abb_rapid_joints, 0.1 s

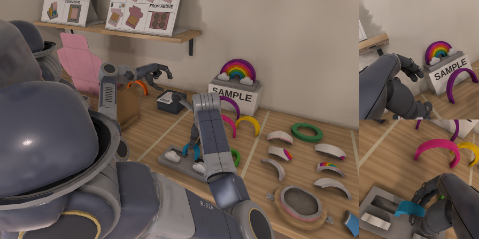R joints 15 53 -67 90 45 -79 41, 467 58 89, -27 16 -95, 89 42 -18, 18, tips 15 28 124, 24 61 125, 6 62 125, -10 43 56, -22 42 51. L joints -20 27 70 115 38 -78 -39, 520 339 212, 66 -21 -73, -75 -17 -63, 48, tips 15 -15 124, 24 -78 125, 6 -79 125, -10 -40 66, -21 -39 59. Torso joints 567. Base. Camera 101 -403 576, 46 70 -55, 83 -56 -1
T_ROB_R: MoveAbsJ [15.3,52.6,-67.4,90.2,44.9,-78.6,41.3], vmax, fine, tool0;
T_ROB_R: g_MoveTo 18.2;
T_ROB_R: Set_thumb [15.2,28.4,124.2];
T_ROB_R: Set_index [24.2,61.2,125.4];
T_ROB_R: Set_middle [5.7,61.8,124.7];
T_ROB_R: Set_ring [-9.9,43.1,55.9];
T_ROB_R: Set_little [-22.0,42.2,50.9];
T_ROB_L: MoveAbsJ [-19.6,27.5,69.7,114.5,38.3,-77.6,-38.7], vmax, fine, tool0;
T_ROB_L: g_MoveTo 48.0;
T_ROB_L: Set_thumb [15.3,-15.2,124.5];
T_ROB_L: Set_index [23.5,-77.8,125.3];
T_ROB_L: Set_middle [6.0,-78.6,125.2];
T_ROB_L: Set_ring [-9.7,-39.8,66.1];
T_ROB_L: Set_little [-21.0,-39.0,59.3];
Set_torso [567.0];
Set_base [0.0,0.0,0.0];

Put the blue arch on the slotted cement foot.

T_ROB_R: MoveAbsJ [15.3,52.1,-67.7,89.6,44.4,-77.9,40.9], vmax, fine, tool0;
T_ROB_R: g_MoveTo 3.3;
T_ROB_R: Set_thumb [18.9,55.6,114.1];
T_ROB_R: Set_index [21.6,46.5,119.7];
T_ROB_R: Set_middle [5.2,49.9,119.6];
T_ROB_R: Set_ring [-10.0,43.3,55.7];
T_ROB_R: Set_little [-21.6,42.2,51.0];
T_ROB_L: g_MoveTo 48.4;
T_ROB_L: Set_thumb [15.4,-15.3,124.5];
T_ROB_L: Set_index [23.5,-77.9,125.3];
T_ROB_L: Set_middle [6.0,-78.5,125.2];
T_ROB_L: Set_ring [-9.7,-39.8,66.2];
T_ROB_L: Set_little [-21.6,-38.9,59.4];
Set_base [0.0,-0.1,0.0];
